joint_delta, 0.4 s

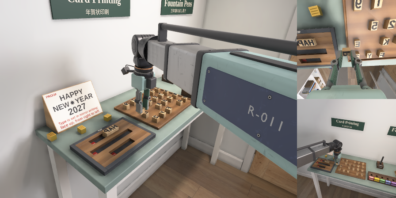R joints 75 87 107 107 0 -87 -29, 224 -650 71, -1 0 -100, -72 -69 0, 23. Torso joints 665. Base. Camera 294 6 434, -12 -89 -44, -99 11 5

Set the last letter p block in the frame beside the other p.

R431499487487501503989477 B500500500
